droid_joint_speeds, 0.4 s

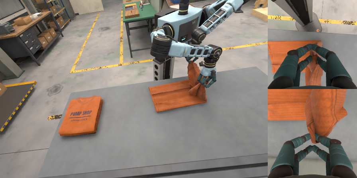R joints 111 45 -117 120 87 -73 7, 437 -164 1016, 16 -7 -98, 41 91 0, 0, tips 19 -9 128, 19 7 128, -19 5 128, -19 -5 127. L joints 127 -2 -111 122 -53 56 165, 205 -33 1029, -15 8 -98, 46 89 0, 0, tips 19 3 131, 19 -6 133, -19 -5 131, -19 11 132. Torso joints 770. Base. Camera 705 -811 1635, -63 31 -71, 55 82 -13

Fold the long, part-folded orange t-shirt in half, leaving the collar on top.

[0.00, -0.01, 0.00, -0.01, 0.00, 0.00, 0.00, 1.00, 0.000, 0.000, 0.000, 0.000, 0.000, 0.000, 0.000, 0.000, 0.000, 0.000, 0.000, 0.000, 0.00, 0.01, 0.00, 0.01, 0.00, 0.00, 0.00, 1.00, 0.000, 0.000, 0.000, 0.000, 0.000, 0.000, 0.000, 0.000, 0.000, 0.000, 0.000, 0.000, 0.000, 0.000, 0.000, 0.000]
